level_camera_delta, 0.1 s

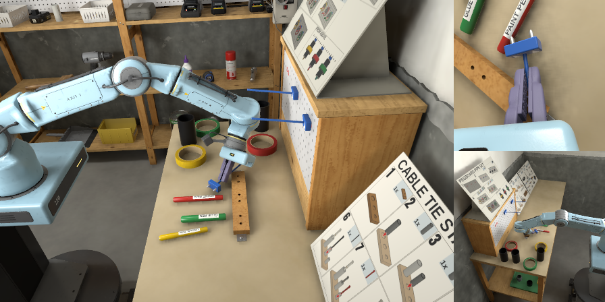R -42 614 743, -37 74 -56, -69 19 70, 3. Camera 643, -3 57 82, 100 5 0

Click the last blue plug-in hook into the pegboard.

R493476503502497501497
